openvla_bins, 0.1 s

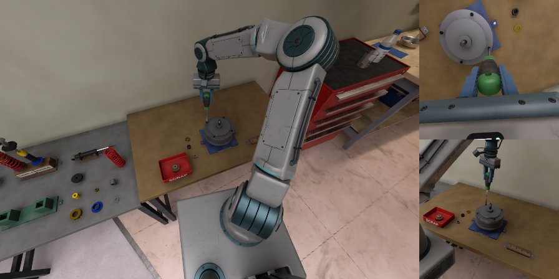R -14 -190 766, -1 59 81, -100 0 -1, 31. Base. Head -12 55. Camera 796, 0 -57 -82

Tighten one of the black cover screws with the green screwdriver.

128 128 128 128 154 165 50 128 128 128 128 128
